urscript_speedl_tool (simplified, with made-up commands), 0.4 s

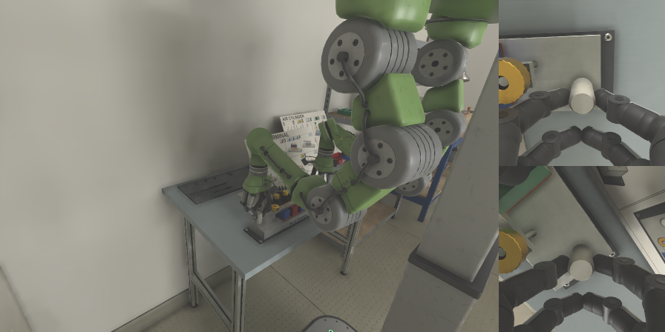R 311 482 895, 0 100 0, -8 0 100, 16, tips 18 -16 147, 18 16 146, -18 6 143, -18 -5 143. L 43 482 712, 0 100 0, -81 0 -58, 17, tips 19 16 147, 18 -16 147, -18 -7 143, -18 7 143. Base. Camera 551, 2 40 92, 100 -4 0

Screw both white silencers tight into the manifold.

right: speedl(in_tool([0.001, 0.001, -0.001, 0.01, 0.00, -0.14]), a=5)
right: rq_move(248)
right: set_thumb([0.000, -0.035, 0.013])
right: set_index([0.003, 0.043, 0.017])
right: set_middle([0.000, 0.015, 0.005])
right: set_ring([0.000, -0.014, 0.004])
left: speedl(in_tool([-0.001, 0.003, 0.000, 0.00, 0.00, -0.15]), a=5)
left: rq_move(224)
left: set_thumb([0.000, 0.022, 0.007])
left: set_index([0.000, -0.034, 0.012])
left: set_middle([0.000, -0.004, 0.001])
left: set_ring([0.000, 0.004, 0.001])
set_base([0.000, 0.000, 0.000])
